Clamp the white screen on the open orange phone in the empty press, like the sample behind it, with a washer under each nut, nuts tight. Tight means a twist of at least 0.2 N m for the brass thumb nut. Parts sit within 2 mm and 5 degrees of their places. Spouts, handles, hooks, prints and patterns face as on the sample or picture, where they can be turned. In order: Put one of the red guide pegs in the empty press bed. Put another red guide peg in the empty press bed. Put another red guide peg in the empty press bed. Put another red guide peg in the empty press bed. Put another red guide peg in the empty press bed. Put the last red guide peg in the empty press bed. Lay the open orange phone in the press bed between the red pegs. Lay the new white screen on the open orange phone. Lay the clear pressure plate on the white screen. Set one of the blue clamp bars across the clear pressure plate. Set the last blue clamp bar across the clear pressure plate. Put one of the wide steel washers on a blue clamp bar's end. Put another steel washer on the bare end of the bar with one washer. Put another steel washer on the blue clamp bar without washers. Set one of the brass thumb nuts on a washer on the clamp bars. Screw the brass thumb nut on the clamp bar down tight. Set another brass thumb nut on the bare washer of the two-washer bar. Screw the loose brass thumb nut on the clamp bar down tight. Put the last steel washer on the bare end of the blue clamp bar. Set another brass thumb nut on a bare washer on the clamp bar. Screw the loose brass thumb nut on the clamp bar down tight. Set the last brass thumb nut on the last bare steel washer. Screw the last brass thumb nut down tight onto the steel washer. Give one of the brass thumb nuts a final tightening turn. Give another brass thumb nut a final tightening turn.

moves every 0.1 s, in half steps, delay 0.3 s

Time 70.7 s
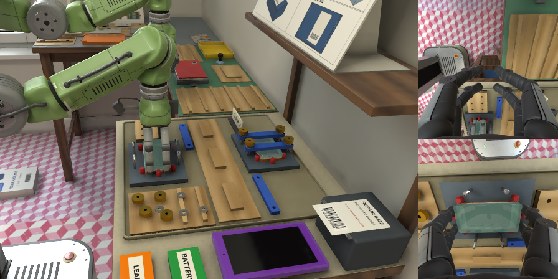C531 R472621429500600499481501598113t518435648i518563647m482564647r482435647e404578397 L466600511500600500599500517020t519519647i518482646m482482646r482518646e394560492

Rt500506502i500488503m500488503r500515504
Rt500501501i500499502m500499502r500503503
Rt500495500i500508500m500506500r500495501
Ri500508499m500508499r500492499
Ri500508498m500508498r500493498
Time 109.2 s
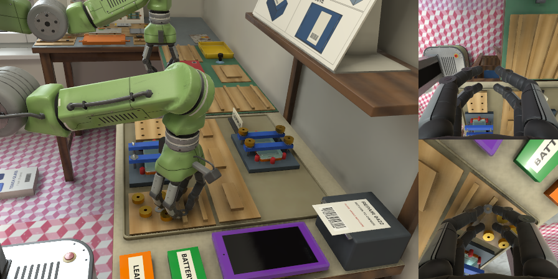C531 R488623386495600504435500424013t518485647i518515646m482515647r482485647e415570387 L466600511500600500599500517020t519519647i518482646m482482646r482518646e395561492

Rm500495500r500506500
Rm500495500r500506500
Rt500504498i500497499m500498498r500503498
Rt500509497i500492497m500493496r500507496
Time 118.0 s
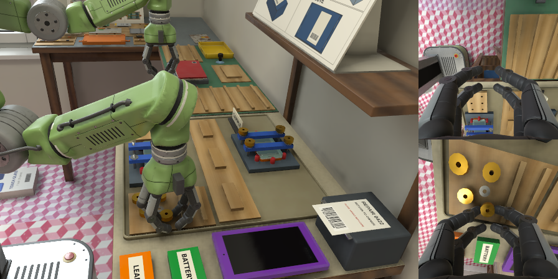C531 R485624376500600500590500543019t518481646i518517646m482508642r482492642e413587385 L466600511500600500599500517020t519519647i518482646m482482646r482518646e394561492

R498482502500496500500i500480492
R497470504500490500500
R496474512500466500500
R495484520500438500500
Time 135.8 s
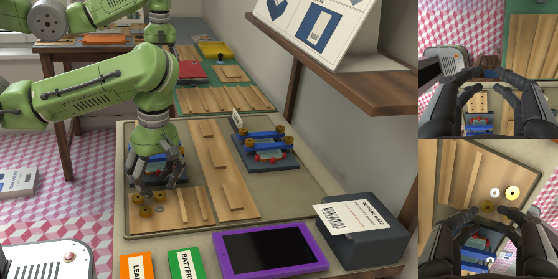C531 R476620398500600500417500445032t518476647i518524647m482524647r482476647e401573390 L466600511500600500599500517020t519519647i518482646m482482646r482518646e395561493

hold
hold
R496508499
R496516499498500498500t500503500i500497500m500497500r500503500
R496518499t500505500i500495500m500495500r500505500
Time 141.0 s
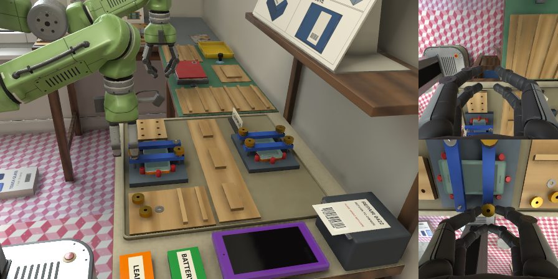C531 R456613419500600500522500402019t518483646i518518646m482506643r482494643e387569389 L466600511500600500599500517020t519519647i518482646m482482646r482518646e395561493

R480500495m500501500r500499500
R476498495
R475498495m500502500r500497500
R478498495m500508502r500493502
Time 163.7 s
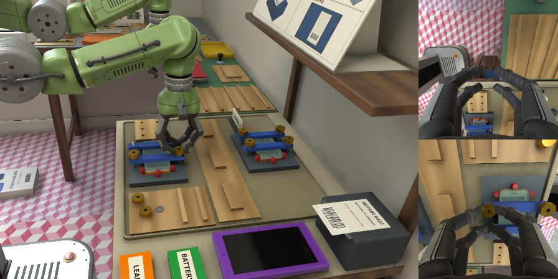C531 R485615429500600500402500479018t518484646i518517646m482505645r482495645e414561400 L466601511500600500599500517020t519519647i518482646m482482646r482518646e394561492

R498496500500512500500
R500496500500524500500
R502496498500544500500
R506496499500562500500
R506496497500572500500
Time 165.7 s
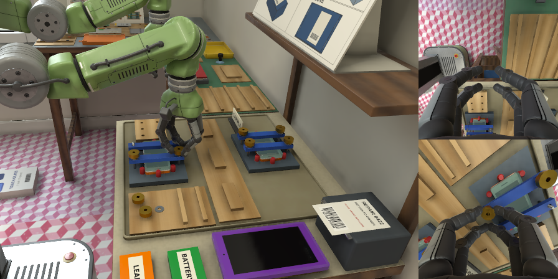C531 R487615428499600500406499533018t519483645i518517646m482506646r482494646e417563400 L466600511500600500599500517020t519519647i518482646m482482646r482518646e395561493

Rt499493500i500506500m500511500r500489500
R498496500t499491500i500508499m500515500r500485500
Ri500506500r500487501
Rt500498501i500501501
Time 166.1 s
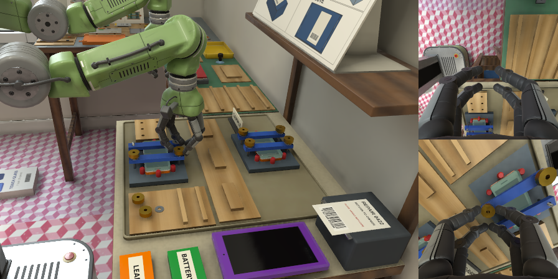C531 R487614428499600500406499533023t519481646i518520646m482508646r482492646e417563401 L466601511500600500599500517020t519519647i518482646m482482646r482518646e395561493

Rt500503501i500497501
Ri500497500m500502500r500498500
R498500498t500503500
R500500498
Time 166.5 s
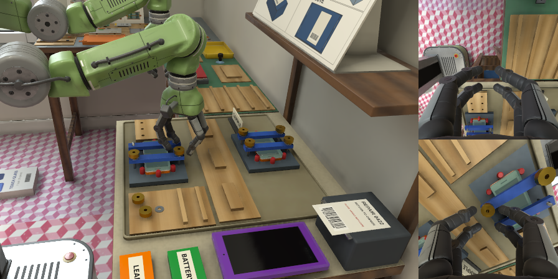C531 R487614429499600500406499533038t518473646i518526646m482522646r482478646e417563401 L466600511500600500599500517020t519519647i518482646m482482646r482518646e395561493

hold
hold
hold
R496484487500500498500t500505500i500495500m500496500r500505500
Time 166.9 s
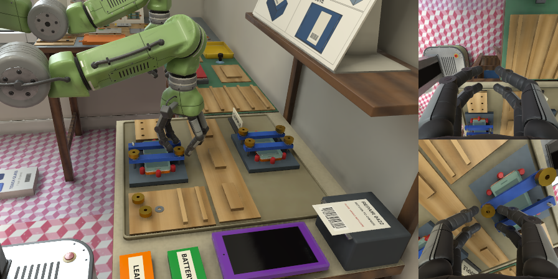C531 R488614428499600500406499533031t518476647i518524646m482523646r482477647e417563400 L466600511500600500599500517020t519519647i518482646m482482646r482518646e395561492

R492470471
R486472442502502498500t500505500r500505500
R481488415504504499500t500505500i500495500m500496500r500505500
R478514398504504499500t500504500i500495500m500496500r500505500
R478536394504504499500m500496500
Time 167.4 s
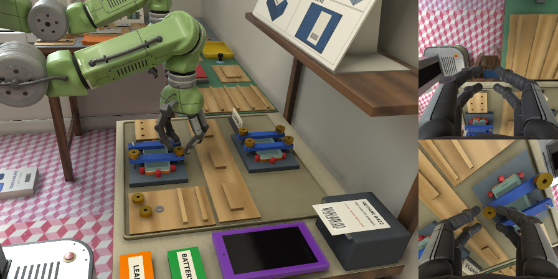C531 R487611426500600500406500533024t518480647i518520646m482521646r482479647e415562399 L466601511500600500599500517020t519519647i518482646m482482646r482518646e395561492

R478544398504504499500t500502499i500498499m500498499r500503499
R481540405t500507497i500491496m500491497r500509496
R483528429502502498500t500500501i500500501m500498500r500500501
R490516456t500498501i500502501m500500501r500498501
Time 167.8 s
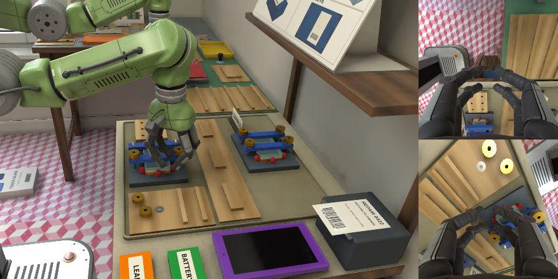C531 R483613407502600504407500536014t518485647i518515646m482517646r482485647e407565392 L466600511500600500599500517020t519519647i518482646m482482646r482518646e395561492

R494506481i500504502m500503502
hold
hold
hold
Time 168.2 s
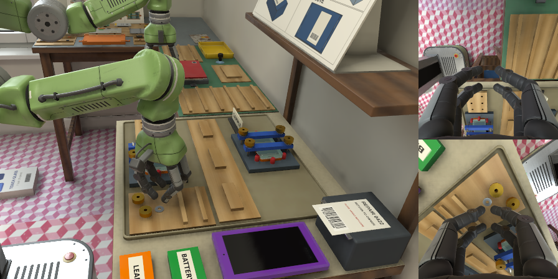C531 R480620392503600507407500537010t518487646i518513646m482513645r482487646e402568388 L466600511500600500599500517020t519519647i518482646m482482646r482518646e395561493

R498498500
hold
R498504500500502500500
R500510502
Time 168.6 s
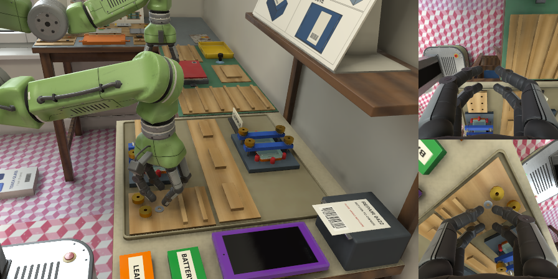C531 R480620391503600506407500537013t518485647i518514646m482515646r482486646e402568388 L466600511500600500599500517020t519519647i518482646m482482646r482518646e395561493

R500516502500502502500
R498520500
R498516500
R498512500
hold
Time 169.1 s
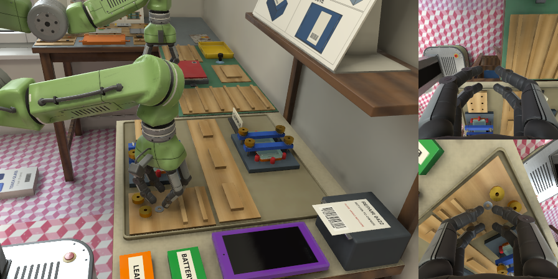C531 R480622391502600506408500539013t518485647i518514646m482515646r482486646e403569388 L466600511500600500599500517020t519519647i518482646m482482646r482518646e395561493

hold
Rt500502500i500498500m500498500r500502500
Rt500504500i500496500m500495500r500505500
Rt500505500
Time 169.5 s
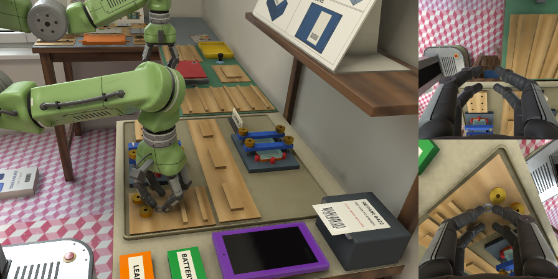C531 R480624391502600506408500539013t518486646i518514646m482515646r482486646e402570388 L466600511500600500599500517020t519519647i518482646m482482646r482518646e395561493

Rt500505500i500495500m500495500r500505500
Rt500505500i500495500m500495500r500505500
Rt500505500i500495500m500495500r500505500
Rt500504500i500494500m500495500r500505500
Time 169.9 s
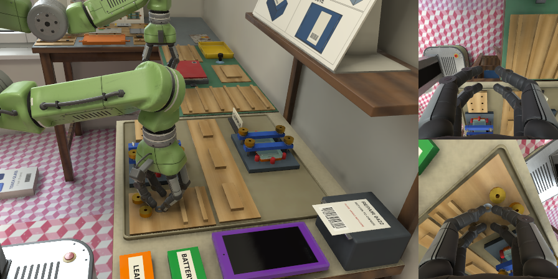C531 R480624391502600506408500539007t518490646i518513647m482510647r482490647e403570388 L466600511500600500599500517020t519519647i518482646m482482646r482518646e395561493

Rt500503500i500493499r500503500
Rt500501500
Ri500496499r500503499
Rt500505497i500491496m500492496r500508496
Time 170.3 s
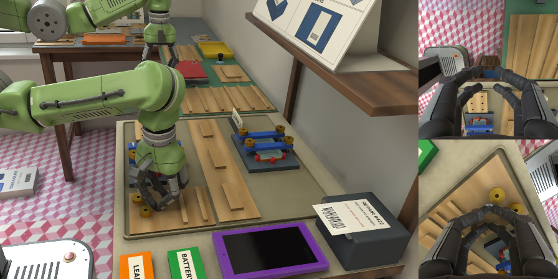C531 R480624391502600505408499539002t518494647i518512648m482507647r482493647e403570388 L466600511500600500599500517020t519519647i518482646m482482646r482518646e395561493

R498502500t500507497i500488495m500489495r500511495
R495484509
R486466526
R474454555
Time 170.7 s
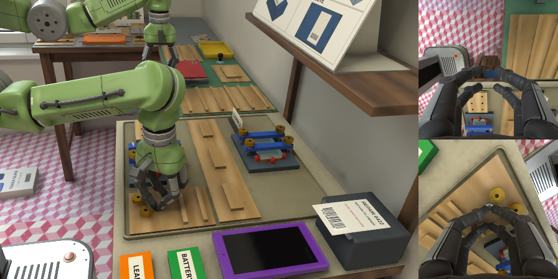C531 R480624391502600505408499539001t518495647i518512648m482506647r482494647e403570388 L466600511500600500599500517020t519519647i518482646m482482646r482518646e395561493

R460456583e472484512
R452458598
R452460600
R452462600
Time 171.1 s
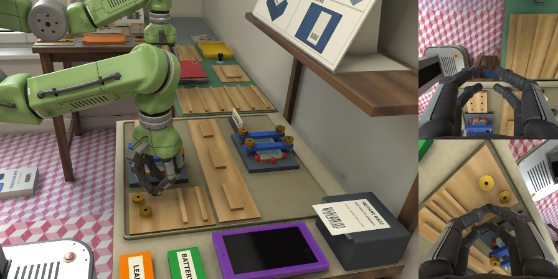C531 R477618399502600506408500539001t519494647i518512647m482506647r482494647e400568389 L466601511500600500599500517020t519519647i518482646m482482646r482518646e395561493

R454464599
R455482597502498500500
R457500591
R469518566
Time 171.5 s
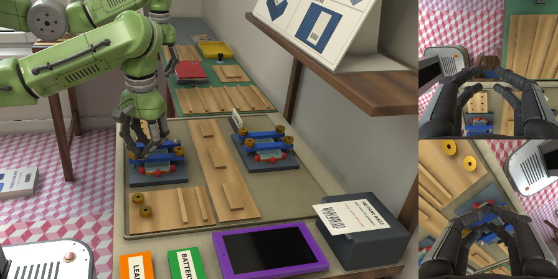C531 R467609420503600505408500539001t519494647i518512647m482506647r482494647e395566391 L466600511500600500599500517020t519519647i518482646m482482646r482518646e395561492

R483524538
R492518513
hold
hold
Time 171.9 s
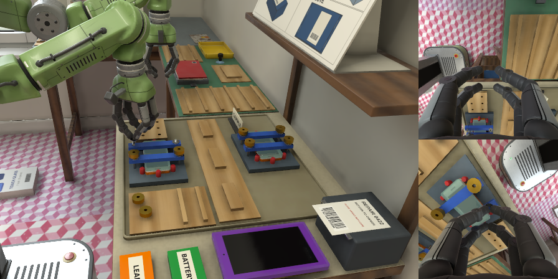C531 R460610436503600505407500538001t519494647i518512647m482506647r482494647e395567394 L466600511500600500599500517020t519519647i518482646m482482646r482518646e395561492

hold
R498502500
hold
R500502502
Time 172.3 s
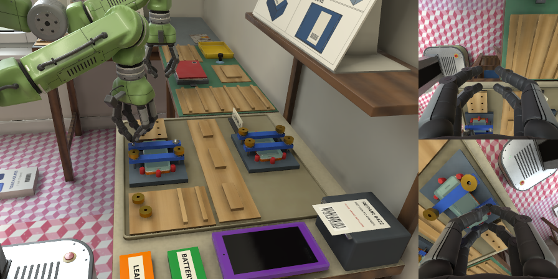C531 R460612437502600506407500538001t519494647i518512647m482506647r482494647e395568394 L466600511500600500599500517020t519519647i518482646m482482646r482518646e395561492

R500502500
R498508500
R498510498
R498510500
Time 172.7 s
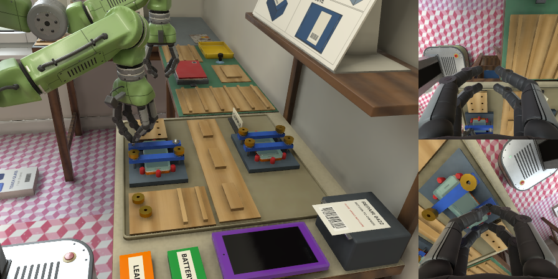C531 R460612437502600506407500538001t519494647i518512647m482506647r482494647e395568394 L466600511500600500599500517020t519519647i518482646m482482646r482518646e395561492

R498508500
hold
hold
hold
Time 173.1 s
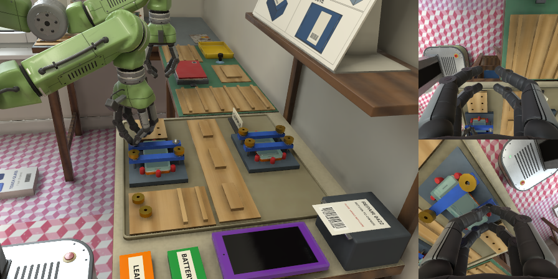C531 R460614437502600506407500538001t519494647i518512647m482506647r482494647e395569394 L466600511500600500599500517020t519519647i518482646m482482646r482518646e395561492

Rt500505497i500490496m500492496r500508496
Rt500500498i500495497m500499498r500502498
R498500500t500493499i500501498m500506499r500494499
R498498498t500492500i500503499m500508500r500492500
Rt500492501i500504500
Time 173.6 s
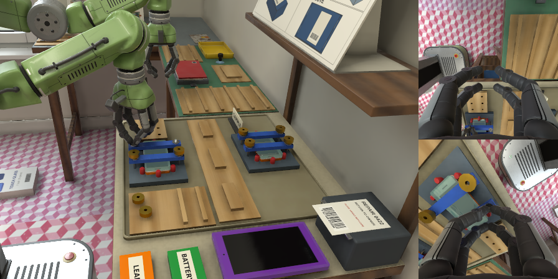C531 R460614437502600506407500538001t519494647i518512647m482506647r482494647e395569394 L466600511500600500599500517020t519519647i518482646m482482646r482518646e395561492

Rt500496501
Rt500499500m500502500r500498500
hold
R498494498t500498500i500502500m500503500r500497500
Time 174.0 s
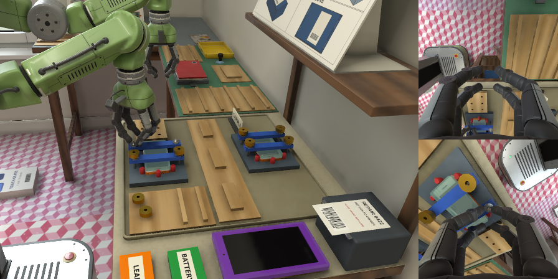C531 R460614437502600506407500538014t519485647i518515646m482514647r482486647e394569394 L466601511500600500599500517020t519519647i518482646m482482646r482518646e395561492

R502476488t500492500i500508500m500509500r500492500
R504458470498500500500t500491500i500509500m500509500r500491500
R510464439m500507500
R518482410496500501500
R523494392494500501500
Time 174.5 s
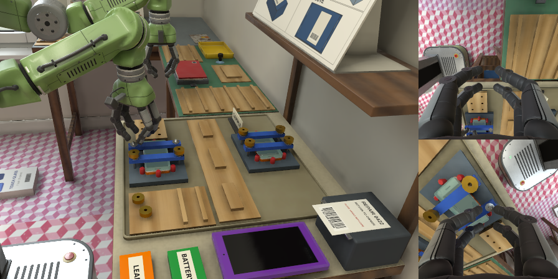C531 R460611435502600506407500538022t519481647i518519646m482519647r482482647e394569394 L466601511500600500599500517020t519519647i518482646m482482646r482518646e395561492

R524498386494500501500e500498488
R523508388494500501500e503504490
R522520394494500501500e505506491
R517542422496500501500e505510493
